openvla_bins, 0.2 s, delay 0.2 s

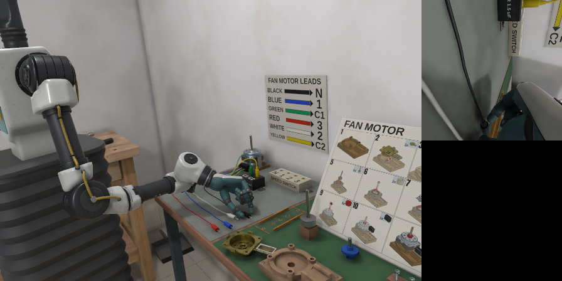R 104 212 951, 45 75 -48, 86 -23 45, 10, tips 15 29 125, 15 64 125, 6 43 74, -10 40 66, -21 39 59. Base. Camera 480, -12 -96 -26

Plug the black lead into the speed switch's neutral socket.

128 128 128 128 128 128 13 128 133 128 128 124 128 128 128 128 128 128 128 128 128 128 128 128 128
